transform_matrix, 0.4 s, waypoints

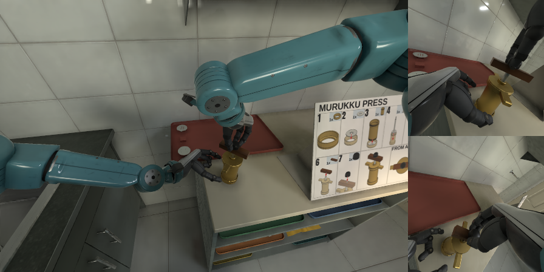R 476 -156 162, 0 1 -100, 47 -88 -1, 15, tips 13 30 124, 23 58 124, 7 63 123. L 482 -115 56, -22 -88 -42, -97 25 -1, 52, tips 15 -1 124, 15 -93 125, 6 -43 74. Base. Head -10 40. Camera 181 -14 456, 75 -13 -64, -17 -98 0
right matrix: 0.884 0.467 -0.001 0.476 0.467 -0.884 0.011 -0.156 0.004 -0.010 -1.000 0.162; gripper: 0.015; thumb: 0.013 0.030 0.124; index: 0.023 0.058 0.124; middle: 0.007 0.063 0.123
left matrix: -0.111 -0.969 -0.219 0.482 -0.408 0.246 -0.879 -0.115 0.906 -0.009 -0.422 0.056; gripper: 0.052; thumb: 0.015 -0.001 0.124; index: 0.015 -0.093 0.125; middle: 0.006 -0.043 0.074
base: 0.000 0.000 0.000
head: -0.175 0.699

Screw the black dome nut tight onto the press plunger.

right matrix: 0.949 -0.315 0.005 0.476 -0.315 -0.949 0.011 -0.158 0.001 -0.012 -1.000 0.148; gripper: 0.000; thumb: 0.018 0.058 0.113; index: 0.022 0.048 0.120; middle: 0.006 0.048 0.119
left matrix: -0.110 -0.969 -0.220 0.484 -0.408 0.246 -0.879 -0.115 0.906 -0.007 -0.422 0.056; middle: 0.006 -0.043 0.075
